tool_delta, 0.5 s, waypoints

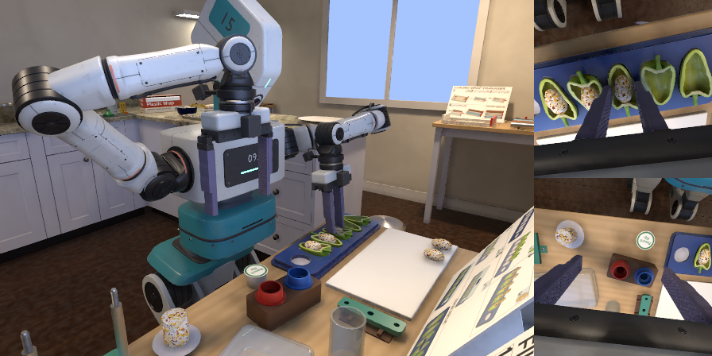R -54 235 638, 0 100 0, 67 0 74, 128. L 188 424 915, 9 99 -8, 67 0 74, 36. Base. Camera 466, 0 29 96, 100 1 0

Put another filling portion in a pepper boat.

R500500500 L480504476500500499500 B500500500
